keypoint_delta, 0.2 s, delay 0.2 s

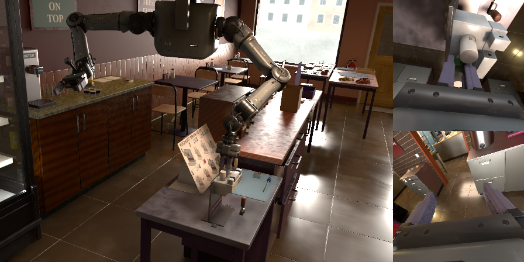R -540 357 1527, -6 24 -97, -97 22 12, 94. L 160 646 1407, -11 96 -25, 92 0 -40, 19. Base. Camera 860, 2 32 95, 100 -6 0

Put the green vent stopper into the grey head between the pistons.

R500500501499500500499500500 L499500499511500498493500506
